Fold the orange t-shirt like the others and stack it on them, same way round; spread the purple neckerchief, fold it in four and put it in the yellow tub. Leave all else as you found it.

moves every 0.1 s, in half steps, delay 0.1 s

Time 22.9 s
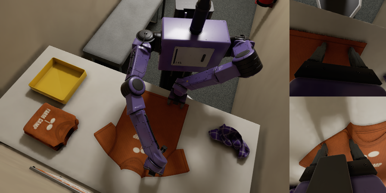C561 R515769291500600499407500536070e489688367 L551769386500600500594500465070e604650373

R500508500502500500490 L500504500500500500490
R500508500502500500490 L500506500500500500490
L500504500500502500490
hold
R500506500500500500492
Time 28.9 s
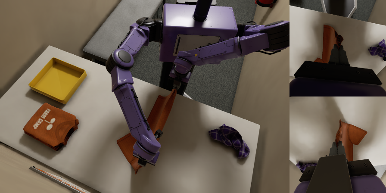C561 R502714294500600500409500542006e476647373 L545714386500600499591500458005e618617379

R466422503500518498500 L509424482500518498500e536488509
R460424505498522498500 L515426478498522496500e538490509
R456426507498522498500 L521426471498522496500e538492507
R452428511498524496500 L525428465498524496500e540494505
R450430512498524496500 L527432459498524496500e540496503
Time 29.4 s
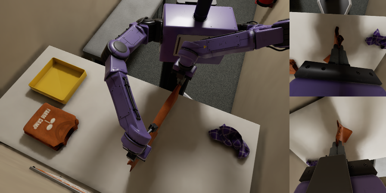C561 R494698295502600499416502554006e473642377 L548698382502600499584498445005e626615380

R450436514498524496500 L529436453498524496500e536500503
R454444515498524498500 L529444451496524496500e532502503
R458450513496526498500 L527450451496526496500e528504501
R464458513496526498500 L527458453494526496500e524506499
R470462513494526496500 L527464453494526496500e522508497
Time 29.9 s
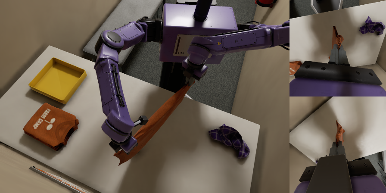C561 R483684298504600496429506570006e467636383 L554683371504600496571495430005e635615381

R474468513494526496500 L527468453494526496500e520508497
R476470515496526496500 L527470453494524496500e520510495
R478472515496524498500 L525472451494524496500
R482474515496522498500 L526474449494522496500
R482478515496522498500 L523478451494520496500
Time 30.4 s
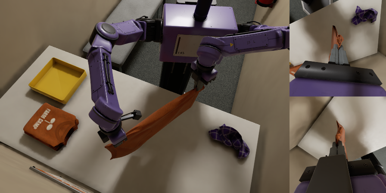C561 R477676301506599491445511583006e462632389 L560676360505599491555489417005e640617380

R484480516496520498500 L523480451494520496500
R488482516496518498500 L521482453496518498500
R490484514496518498500 L519484457496518498500e512516488
R492486514496516498500 L517486458496516498500e508516488
R492488512498514498500 L515490460496514498500e506514490
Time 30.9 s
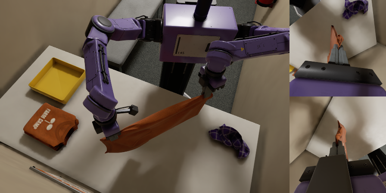C561 R473671305506599486460515590006e458629396 L566671347506599486540485409005e644621378

R494490512498512498500 L513490466496512498500e504512492
R494492510498510498500 L511492472498510498500
R496494508 L507494482498508498500
R498498504500504500500
hold
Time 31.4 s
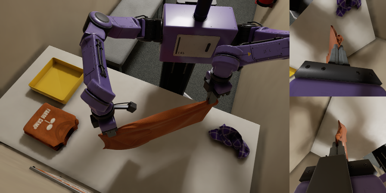C561 R472669307506599484467517593006e456628398 L568669340506599484532483407005e644623376

hold
hold
hold
hold
hold
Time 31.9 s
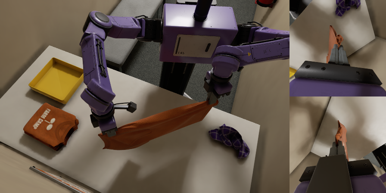C561 R472669307506599484468517593006e456628398 L568669340506598484531483407005e644623376

hold
hold
hold
hold
hold
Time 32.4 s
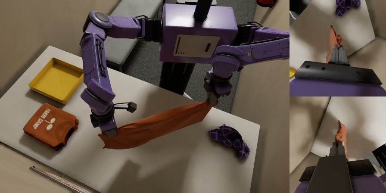C561 R472669307506599484468517593006e456628398 L568669340506598484531483407005e644623376

hold
hold
hold
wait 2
B499500497
B496500485
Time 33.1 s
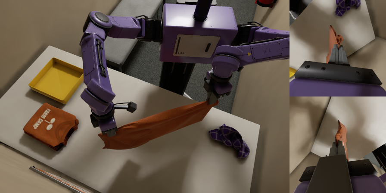C561 R472669307506599484468517593006e456628398 L568669340506598484531483407005e644623376

B491500468
R496498506 L496498504 B487501451
B484501440
B482501434
R498498504 B482501434
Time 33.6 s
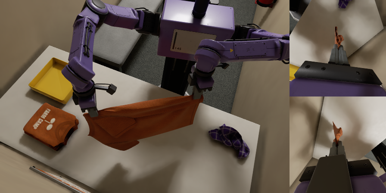C561 R451669330503599483483517597006e451628419 L551669347503598483516483403005e634623372

B483501438
B486501448
B490500463
R502500496 B494500480
L502502494
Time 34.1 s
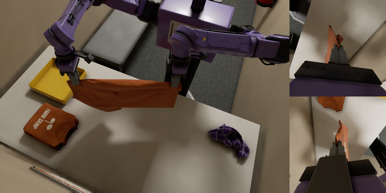C561 R430669364500598483502517598006e447628454 L532669361500598482497482402005e616623367

R504500492 L504502494
R504500494
hold
hold
L500498502
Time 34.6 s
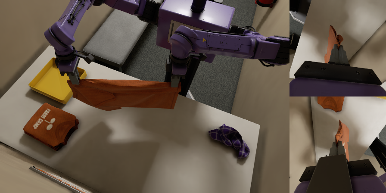C561 R431669362500599483502517599006e448628453 L532669360500598483497483402005e616623367

hold
L502500498
hold
hold
hold
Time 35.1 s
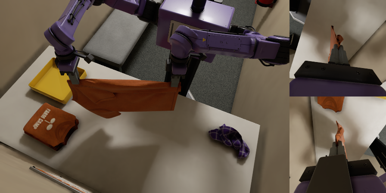C561 R431669362500599483502517599006e448628453 L533669360500598483497483402005e616623367

hold
hold
hold
hold
hold
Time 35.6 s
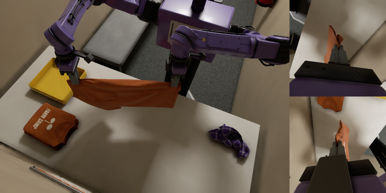C561 R431669362500599483502517599006e448628453 L533669360500598483497483402005e616623367

hold
hold
hold
hold
hold
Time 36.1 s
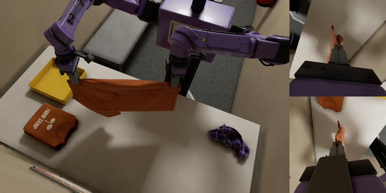C561 R431669362500599483502517599006e448628453 L532669360500598483497483402005e616623367

hold
hold
hold
hold
R502500498 L502500498
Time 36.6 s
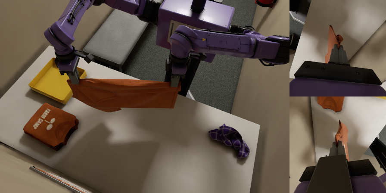C561 R431669362500599483502517599006e448628453 L532669360500598483497483402005e616623367

R502500496 L502500494
R504500492498502500500 L504500488498502500500
R504498490 L505500480
R506498486496502500500 L507498474496502500500
R509498482496504502500 L509498468496504500500
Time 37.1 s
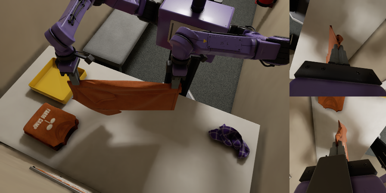C561 R431669361500598482503518598006e448628452 L533669357500598481496481402005e617623367

R511500476496504502500 L511498460496504502500
R513500472496504502500 L511500454496504502500
R515500468494506500500 L514500448494504502500
R517500464492506500500 L514500442492506500500e512522486
R517498462492506502500 L514498438492508500500
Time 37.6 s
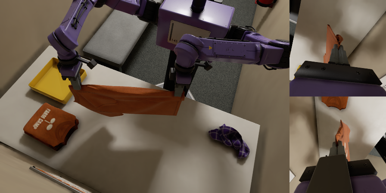C561 R434669355498598479506522597006e450627449 L536669347498598478494478403005e619626365

R517498460492506502500 L514498432492508500500
R519498457490508502500 L516500428490506502500
R519498455490510502500 L518500425490508502500
R521498451490510502500 L516500420490508502500e512528484
R521498451488510502500 L516498418488510502500e508530484
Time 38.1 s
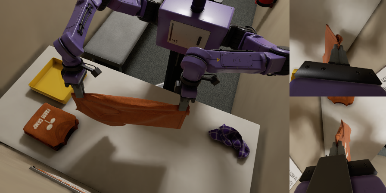C561 R439669344495596471513529595006e454627442 L539669329496596471487471405005e622632361

R522500447488508502500 L515498414488510502500e506528486
R520498447488510502500 L515498412486510502500e504526488
R520498447488510502500 L515496412486510504500e502528486
R520498445486512504500 L513498412486510504500
R518498445484512504500 L511498410486510504500
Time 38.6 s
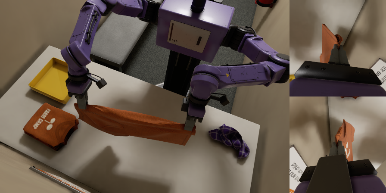C561 R443669331491593463520538590006e459627434 L543669308491592463480462410005e623639358

R518498445484512504500 L509498410484512502500
R514498444484510504500e519514469 L507498412484510504500
R514498444486508504500 L505498416484510504500
R512500446486508504500 L502500418484508506500
R514500448486508506500 L502502420484508506500e482522489
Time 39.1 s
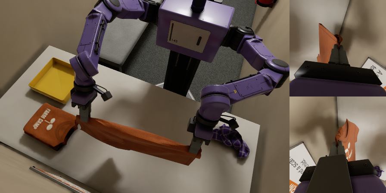C561 R447669318486587454525549584006e465630426 L544669287486587454474452416005e620643356

R511502450484508506500 L502502422486506506500e478524491
R509502452484506506500 L500502426486506506500
R507504456486506504500 L498502432486506506500
R507504460488506504500 L496502438484508506500
R505506462488506504500 L496502444486508506500
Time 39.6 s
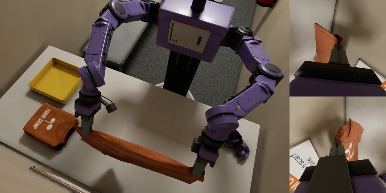C561 R449670307480581445528558576006e470633420 L544670270480582446472442423005e615647355

R505504466488506506500 L495504450486506506500
R503504470488506506500 L495502456488506506500
R501504474490506504500 L495502462490504504500
R499502480492504502500 L495502470492504502500
R498502484494504502500 L495502478492502502500
